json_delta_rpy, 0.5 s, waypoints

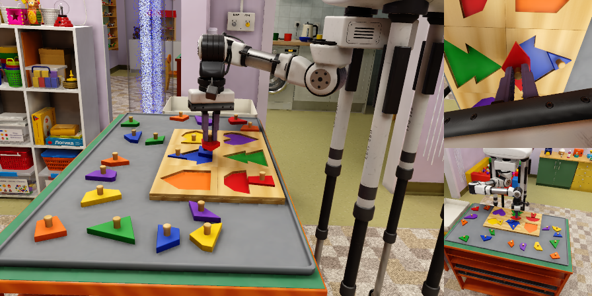R 582 203 89, 0 -1 -100, 97 26 0, 13. Base. Camera 566 1123 388, -2 -94 -34, -100 0 4

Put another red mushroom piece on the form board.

{"arm": {"position": {"x": -50.5, "y": 116.8, "z": -4.4}, "rotation": {"roll": 0.3, "pitch": 0.3, "yaw": 20.6}, "grip": 0.00}, "base": {"forward": -0.7, "left": 0.2, "turn_left": 0.0}}
